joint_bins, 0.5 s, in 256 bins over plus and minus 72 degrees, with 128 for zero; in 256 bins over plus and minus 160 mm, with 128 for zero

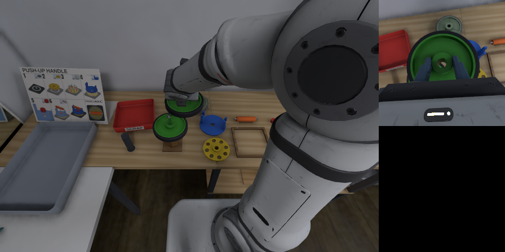R joints -30 2 130 -58 25 -98, 508 168 293, 63 -4 -77, -6 -100 0, 43. Torso joints 517. Base. Camera 0 150 742, 63 0 -78, -1 -100 0

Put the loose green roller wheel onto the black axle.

112 130 128 124 133 141 78 128 128 128 128
